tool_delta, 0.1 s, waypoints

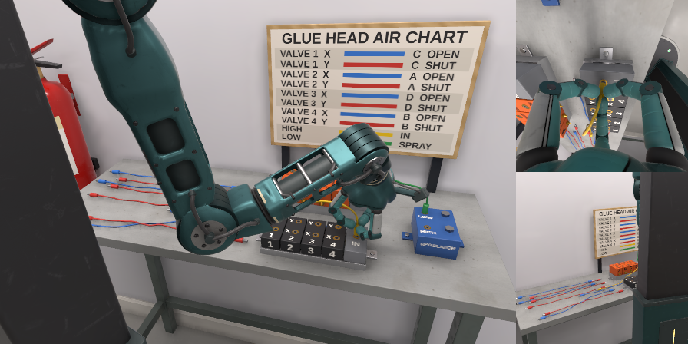R 182 469 583, -8 99 15, -73 5 -68, 8, tips 0 -13 136, 10 6 137, -11 6 136. Base. Camera 534, -3 48 87, 100 5 0

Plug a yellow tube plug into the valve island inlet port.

R500500501500500500492t500508494i489494490m511493491 B500500500
